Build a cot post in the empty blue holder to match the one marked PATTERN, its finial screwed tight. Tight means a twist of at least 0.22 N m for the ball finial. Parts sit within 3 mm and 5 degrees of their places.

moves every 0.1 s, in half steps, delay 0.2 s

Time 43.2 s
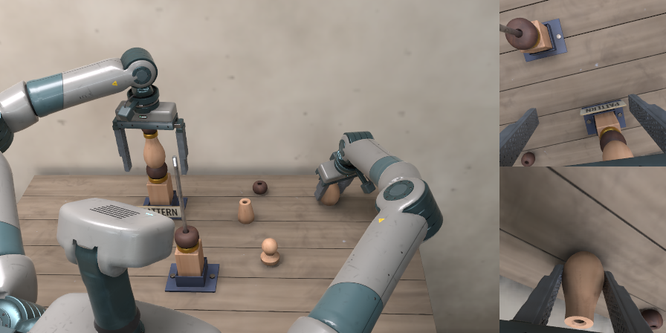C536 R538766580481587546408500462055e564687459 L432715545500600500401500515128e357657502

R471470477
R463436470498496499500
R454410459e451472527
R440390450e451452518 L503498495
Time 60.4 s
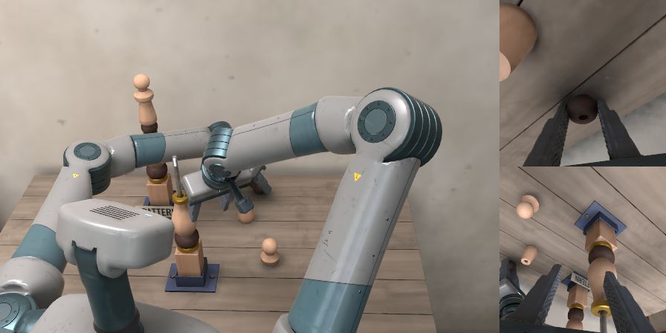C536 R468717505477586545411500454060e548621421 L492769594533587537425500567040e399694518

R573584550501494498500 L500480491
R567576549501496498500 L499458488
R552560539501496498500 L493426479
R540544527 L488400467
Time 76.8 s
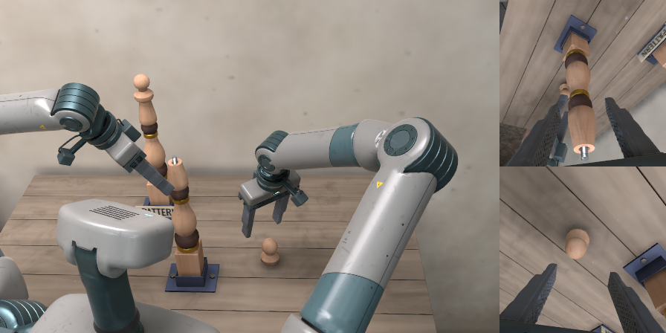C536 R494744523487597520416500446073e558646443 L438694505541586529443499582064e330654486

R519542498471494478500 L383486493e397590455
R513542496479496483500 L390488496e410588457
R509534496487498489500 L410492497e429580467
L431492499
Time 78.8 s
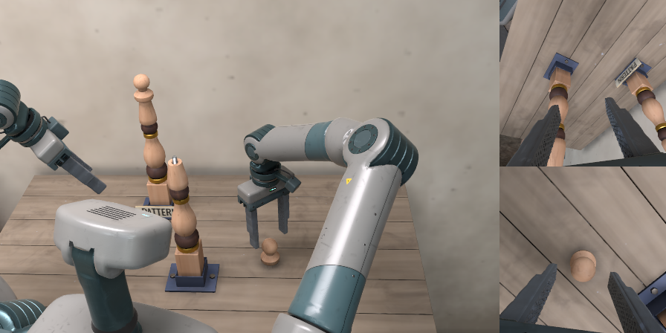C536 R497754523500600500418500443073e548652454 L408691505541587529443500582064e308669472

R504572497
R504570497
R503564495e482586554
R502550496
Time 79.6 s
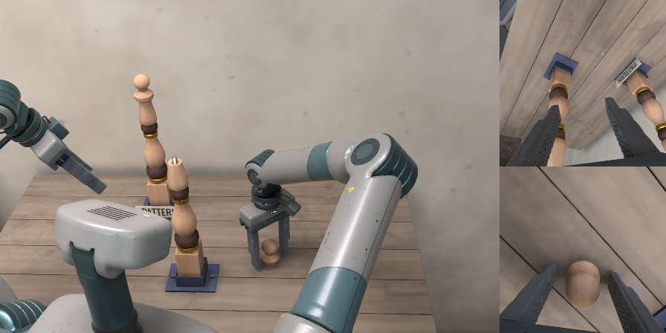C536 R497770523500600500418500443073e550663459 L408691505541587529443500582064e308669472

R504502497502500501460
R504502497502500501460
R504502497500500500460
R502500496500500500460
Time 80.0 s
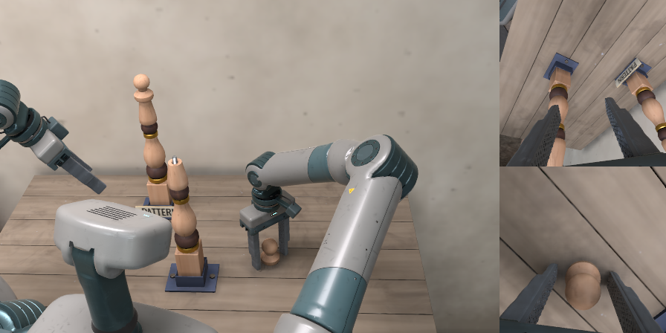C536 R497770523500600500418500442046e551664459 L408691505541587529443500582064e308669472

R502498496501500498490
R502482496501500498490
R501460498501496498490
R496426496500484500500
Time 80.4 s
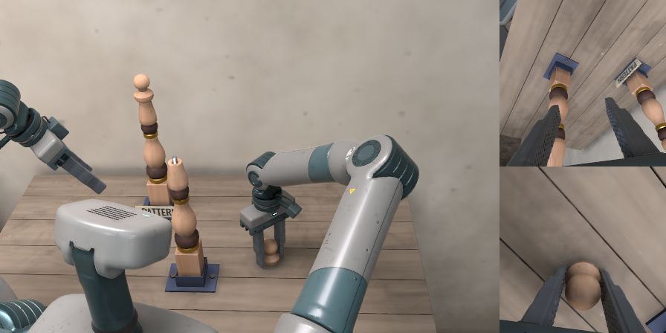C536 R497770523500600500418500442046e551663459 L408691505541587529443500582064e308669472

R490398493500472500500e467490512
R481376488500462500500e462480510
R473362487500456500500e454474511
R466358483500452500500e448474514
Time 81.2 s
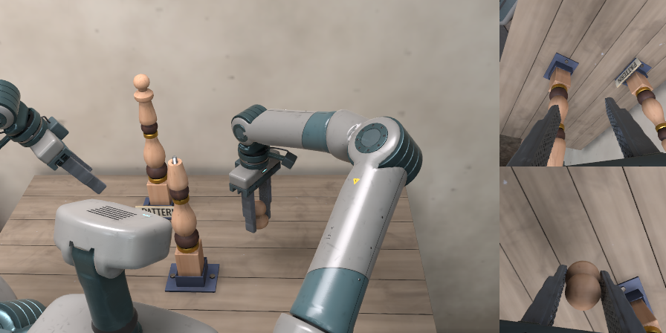C536 R489730520500600500449500414046e549648451 L408691505541587529443500582064e308669472

R457358478500452500500e420484529
R454360479500452500500e415486531
R452362480500452500500e407486534
R444364478500452500500e396486537
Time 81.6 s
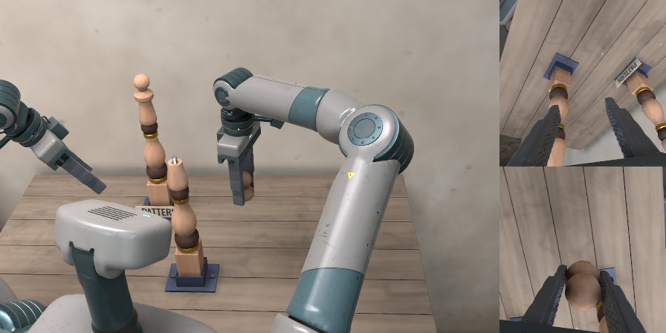C536 R482710517500600500471500404046e544641447 L408691505541587529443500582064e308669472

R437368478500450500500e384488540
R425376476500450500500e371492543
R412388474500452500500e358498547
R401412475500454500500e350506550
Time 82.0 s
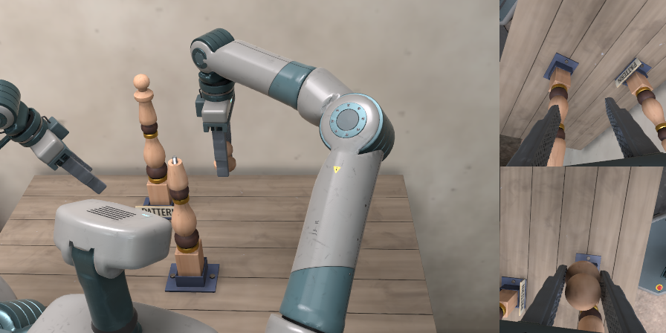C536 R472688515500600500498500400046e534634446 L408691505541587529443500582064e308669472

R394438476500458500500e348516553
R405466479500468500500e359524553
R426486483500478500500
R457498487
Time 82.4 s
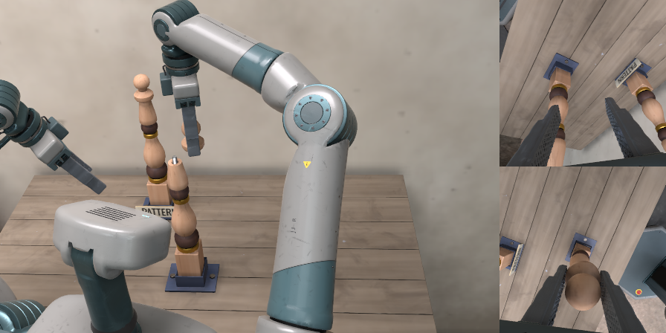C536 R456676511500600500521500402046e519630447 L408691505541587529443500582064e308669473

hold
hold
hold
hold
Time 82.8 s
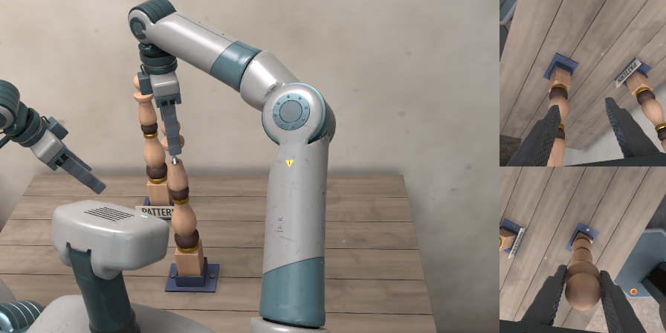C536 R451675510500600500526500403046e515630448 L408691505541587529443500582064e309669473

hold
R497518496
R497530496
R499538497
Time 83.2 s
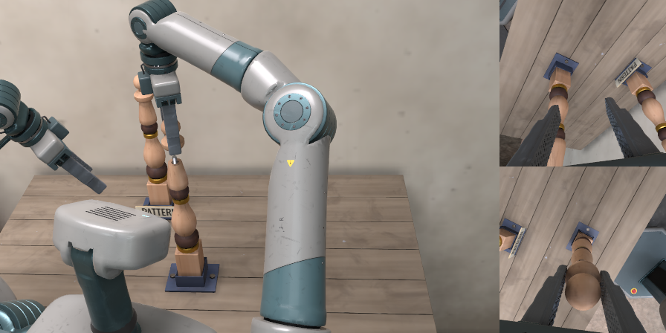C536 R450675510500600500526500403046e515630448 L408691505541587529443500582064e308669473

R499534497
R501526498
R502520496
R502516496
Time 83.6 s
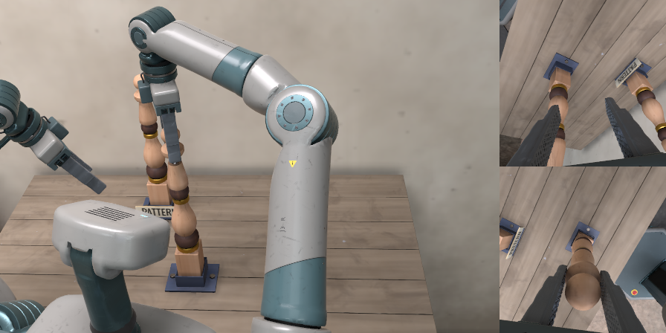C536 R450681510500600500526500403046e517632450 L408691505541587529443500582064e308669473

R502514496500508500500
R502510496500544500500e441522529
R502506496502588501500e435510519
R500504496502622501500
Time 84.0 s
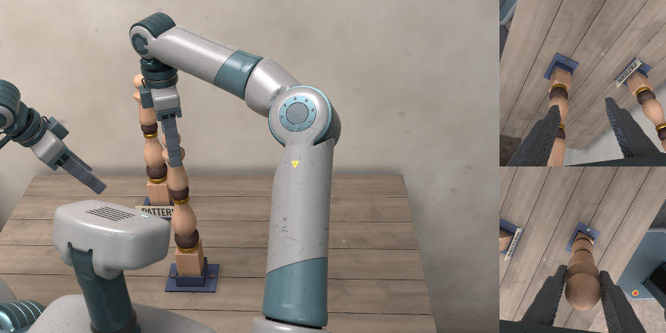C536 R450683511500600500521499402046e517632450 L408691505541587529443500582064e308669473

R500504496502638501500e427502512
R501504498500644500500
R502504496500644500500e422502512 L504496496
R504504497500646500500
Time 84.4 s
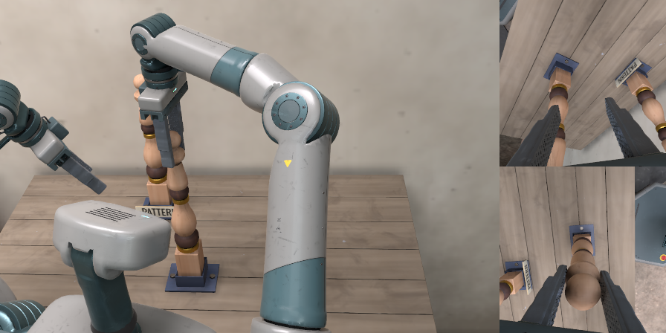C536 R450683510500600500453500411046e514627445 L408691505541587529443500582064e308669473

R502504496500644500500e417506514
R504504497500646500500
R504504497500644500500e414512520
R502504496500642500500e427524533
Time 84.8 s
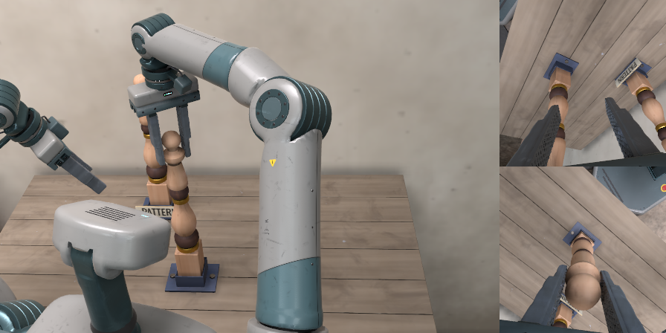C536 R450683510500600500404500471046e510621438 L408691505541587529443500582064e308669473

R502504496501636498500e436532542
R504504497501634498500e447540552
R504504496500632500500e455546558
R504504496500632500500e456546561
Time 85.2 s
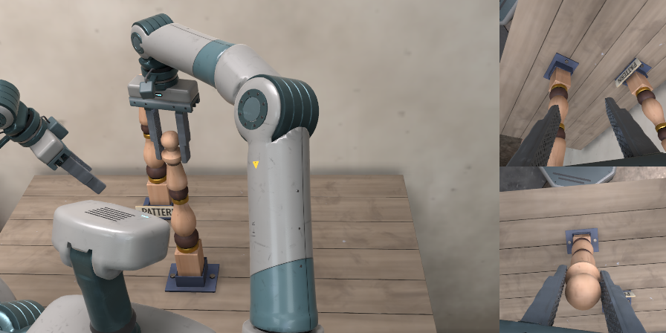C536 R450683511500600500416500553046e506618435 L408691505541587529443500582064e308669473

R504504496500632500500e456546561
R504504496500614500500e455546563
R504504496500576500500
hold
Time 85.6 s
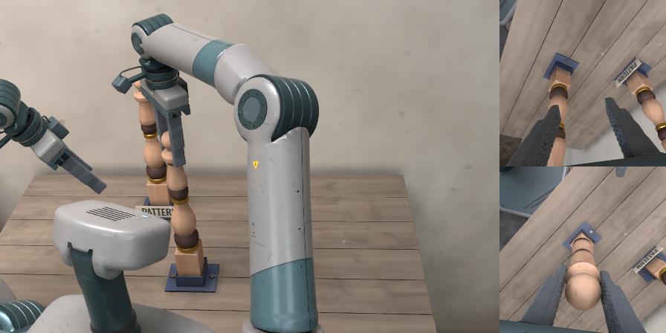C536 R450683511500600500463500593046e506618435 L408691505541587529443500582064e308669473

hold
hold
hold
R502504496498500499511
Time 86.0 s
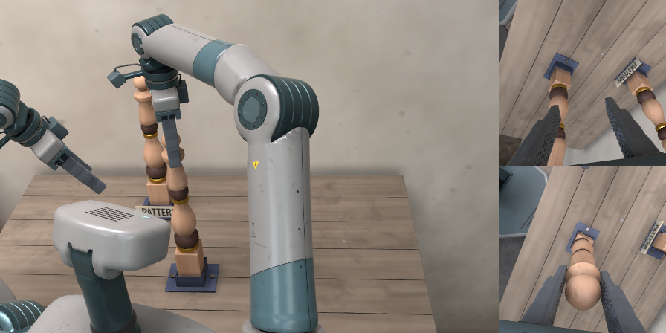C536 R450683510500600501478499598046e506618434 L408691505541587529443500582064e308669473

hold
hold
hold
R505500498500494500500
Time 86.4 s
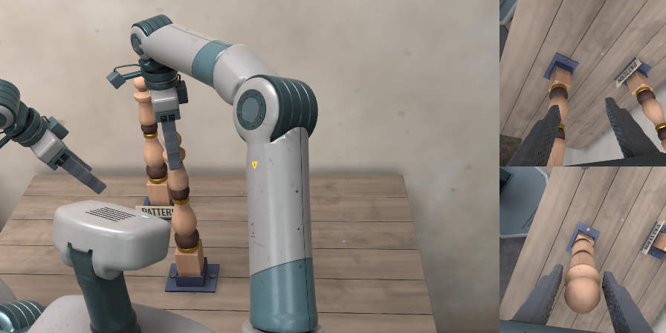C536 R450683510500600500478500598057e505618435 L408691505541587529443500582064e308669473

R505502498500458500500
R504502497500412500500
R504502497499374502500
R504502497499358502500
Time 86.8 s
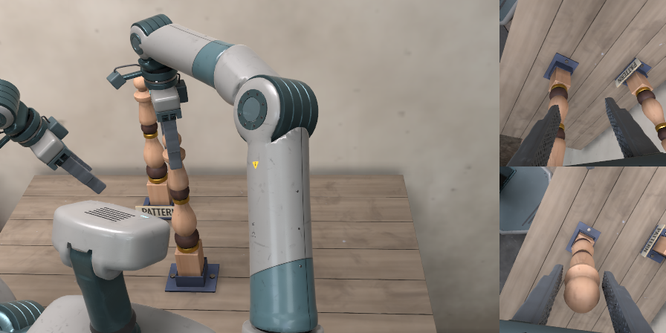C536 R450683510501600500461500592057e507620437 L408691505541587529443500582064e308669473

R504502497499352502500e486578591
R504502496500350500500
R502500496500348500500e472574578
R500500496500348500500
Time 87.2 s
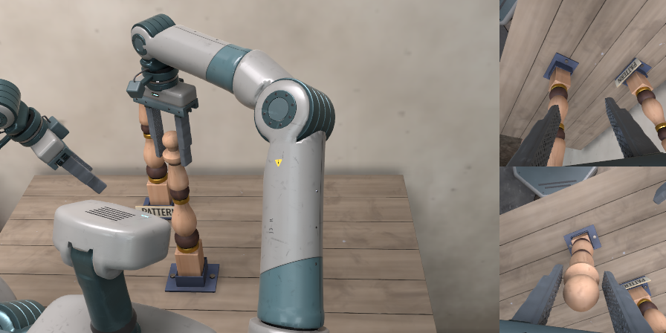C536 R450683511500600500407500536057e514626444 L408691505541587529443500582064e308669473

R500502496500350500500e462574575
R502502496500350500500
R502502496500350500500e457568568
R502500496500348500500
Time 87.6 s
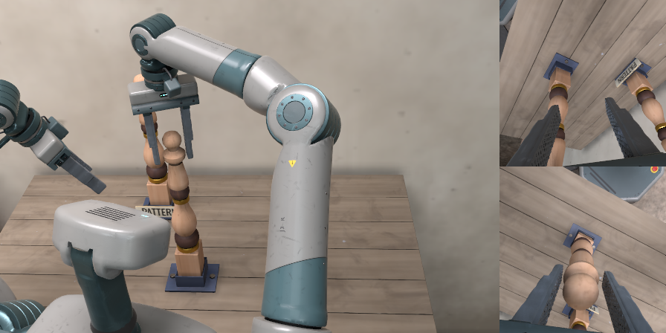C536 R450683510500600500411500455057e517632450 L408691505541587529443500582064e308669473

R502502496500348500500e453566562
R502502496500348500500
R502502496500350500500e447562556
R500500496500350500500
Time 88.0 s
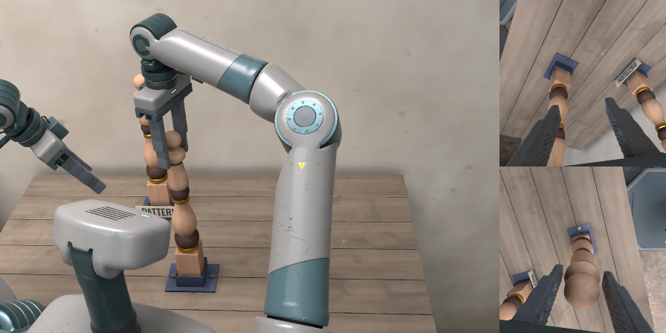C536 R450683510500600500474500404057e519638455 L408691505541587529443500582064e308669473

R500502496500350500500e444556550
R498502495500348500500
R500502496500348500500e444552546
R500500496499354502500
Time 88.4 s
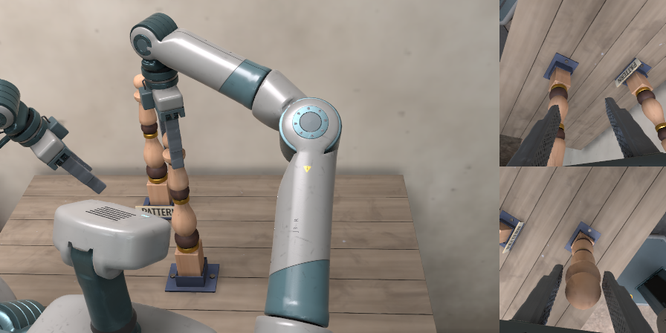C536 R450683510500600500562500421057e520644459 L408691505541587529443500582064e308669473

R500502496499390502500
R500502496499436502500
R500502496
R500500496500492500485
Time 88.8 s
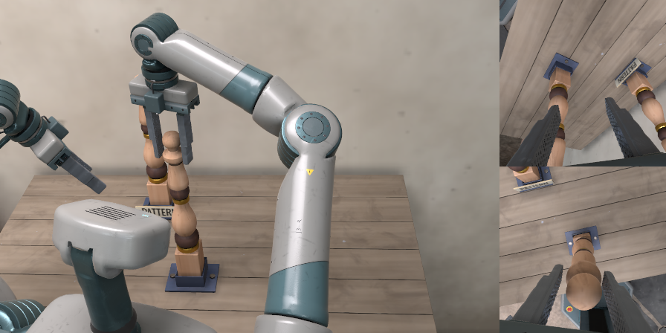C536 R450683511500600500594500466057e519648462 L408691505541587529443500582064e308669473

hold
hold
hold
R500502496502506501500e446510513
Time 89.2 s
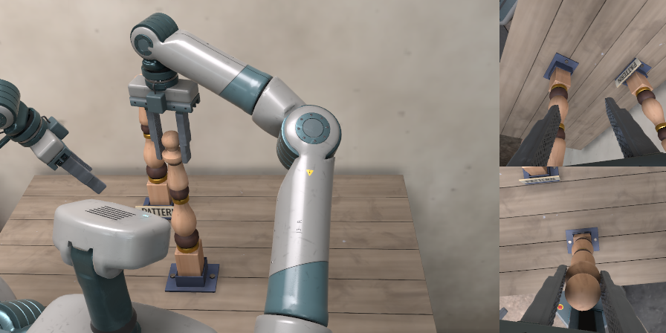C536 R450683510500600500595500470046e519649463 L408691505541587529443500582064e308669473

R500502496502542501495e447498507
R500502496500588500500
R500502496500626500500e445488502
R500502496500644500500
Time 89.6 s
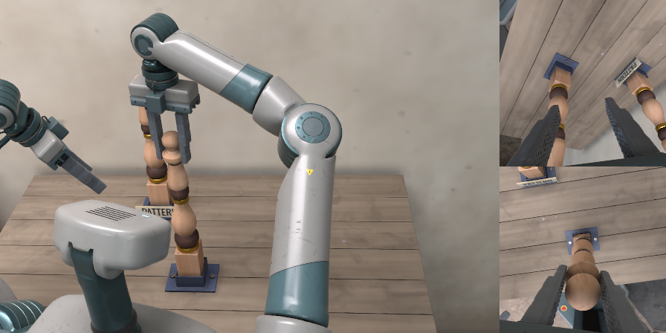C536 R450683510500600500588500453046e519646461 L408691505541587529443500582064e308669473

R500502496500648500500e442488500
R500502496500650500500
R500502496500652500500
R502502496500652500500e436494506
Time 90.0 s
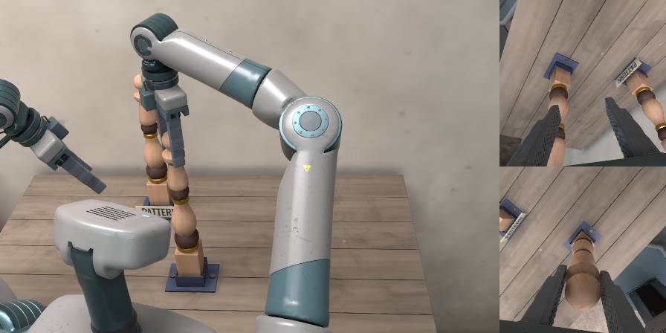C536 R450683510500600500518500402046e519640456 L408691505541587529443500582064e308669473

R502502496500652500500
R502502496500652500500e433492504
R502502496500652500500
R502502496500652500500e429496507
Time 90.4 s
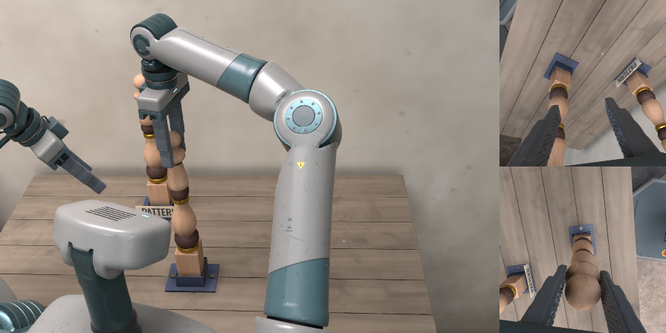C536 R450683510500600500447500415046e518634452 L408691505541587529443500582064e308669473

R502502496500650500500
R502502496500650500500e426500510
R502502496500650500500
R502502496501652498500e420502511
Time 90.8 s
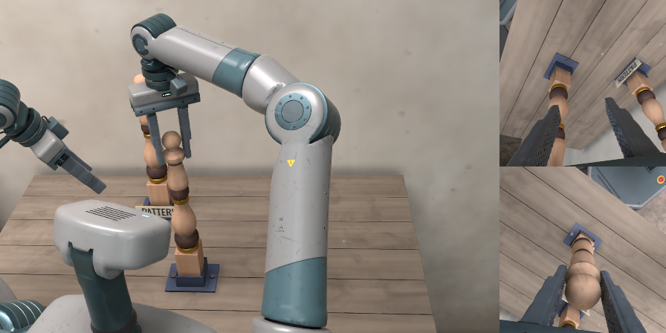C536 R450683510500600499402500482046e516628446 L408691505541587529443500582064e308669473

R502502496501652498500
R502502496501652498500e415506513
R504502497501652498500
R504502497500646500500e413512517
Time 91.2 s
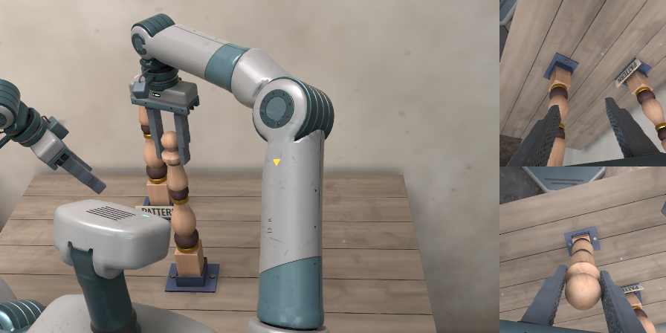C536 R450683510500600500421500561046e511622440 L408691505541587529443500582064e308669473

R504502497500610500500
R504502496500564500500
hold
hold
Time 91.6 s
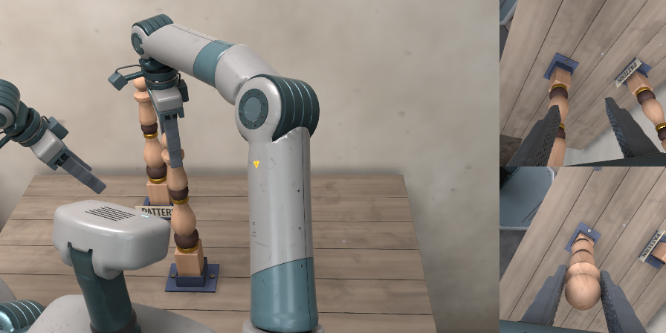C536 R450683510500600500476500597046e505618434 L408691505541587529443500582064e308669473

R505502498500502500500
R504502497
hold
hold
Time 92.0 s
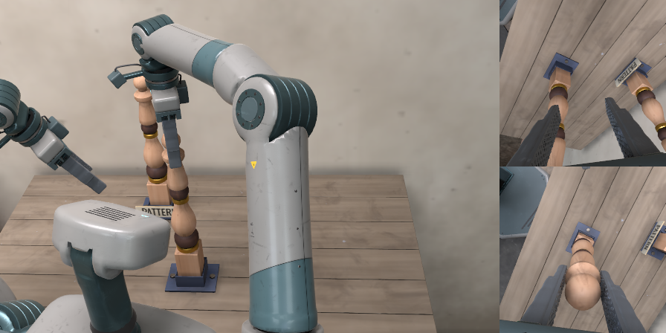C536 R450683510500600500478500598046e505618434 L408691505541587529443500582064e309669473

R502502496500500500510
hold
hold
hold
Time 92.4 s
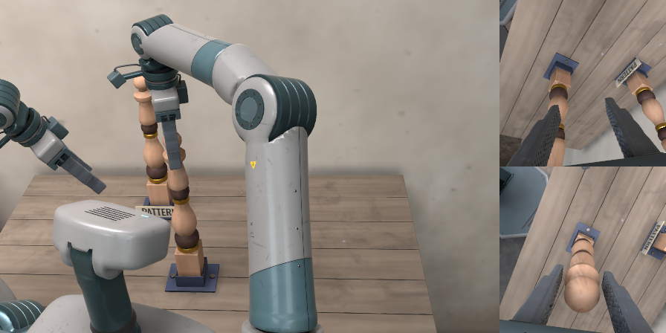C536 R450683510500600500478500598056e505618434 L408691505541587529443500582064e308669473

R505500498500480500500
R504500497500436500500
R504502497500392500500
R504502497500364500500
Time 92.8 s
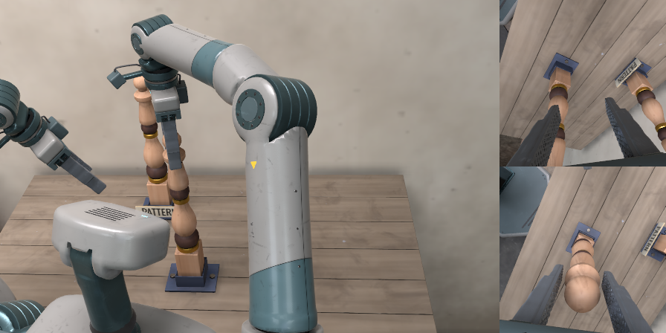C536 R450683510500600500468500595056e506618435 L408691505541587529443500582064e308669473

R505502498500354500500e491580594
R504502496500350500500
R504502496500350500500e476576584
R502502496500348500500
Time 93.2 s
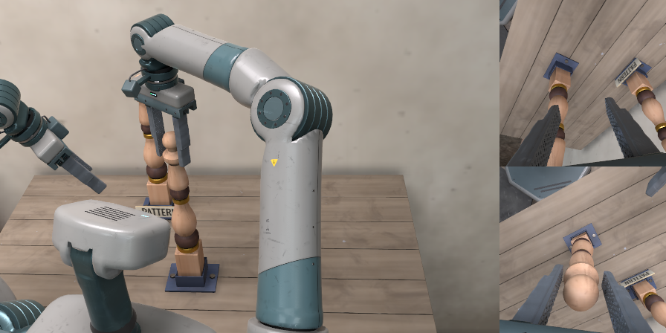C536 R450683511500600500411500546056e513624442 L408691505541587529443500582064e308669473

R502502496500350500500e464572576
R502502496500350500500
R502502496500350500500e458570571
R502502496500348500500
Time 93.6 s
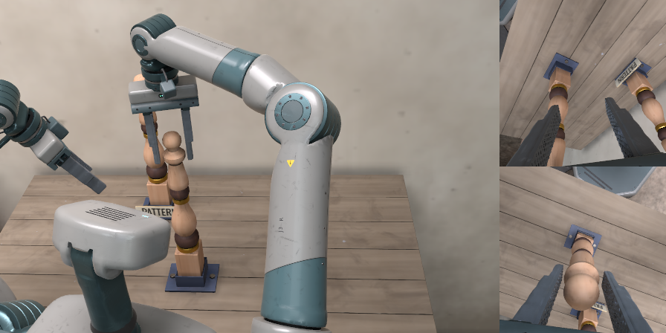C536 R450683510500600500406500465056e517631448 L408691505541587529443500582064e308669473

R502502496500348500500e453568566
R502502496500348500500
R502502496500348500500e450562560
R500502496500348500500
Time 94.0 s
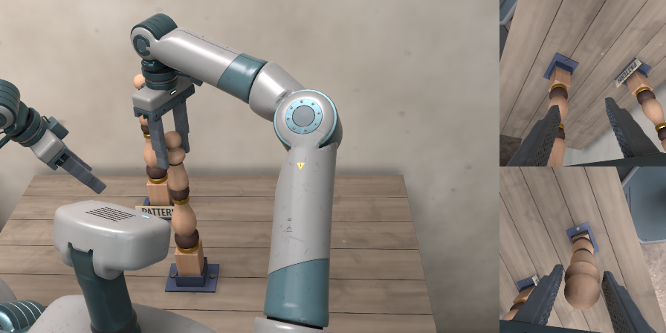C536 R450683510500600500463500407056e519637454 L408691505541587529443500582064e308669473

R500502496500350500500e444558553
R500502496500350500500
R500502496500350500500e443556547
R500502496500348500500
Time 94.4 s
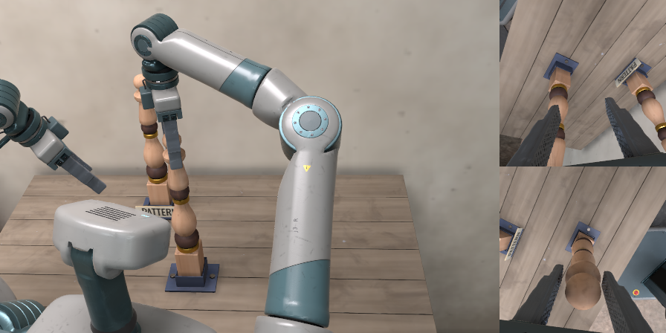C536 R450683510500600500544500410056e520643458 L408691505541587529443500582064e308669473

R500502496500370500500
R500502496500412500500
hold
hold
